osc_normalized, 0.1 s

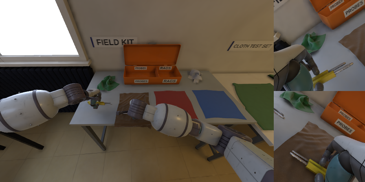R 586 19 826, -1 0 -100, 100 1 -1, 11, tips 25 35 133, 26 78 136, 9 56 79. L 639 281 874, 0 0 -100, -100 1 0, 12, tips 24 -35 133, 26 -78 136, 9 -56 79. Base. Head 0 45. Camera 197 0 1446, 71 0 -71, 0 -100 0

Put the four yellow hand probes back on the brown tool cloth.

[0.000, 0.000, 0.000, 0.000, 0.000, 0.000, 0.80, 0.000, -0.013, 0.000, 0.000, 0.019, 0.006, 0.000, 0.000, 0.000, 0.000, 0.000, 0.000, 0.000, 0.000, 0.000, 1.00, 0.000, 0.000, 0.000, 0.000, 0.000, 0.000, 0.000, 0.000, 0.000, 0.000, 0.000, 0.000, 0.000, 0.000]
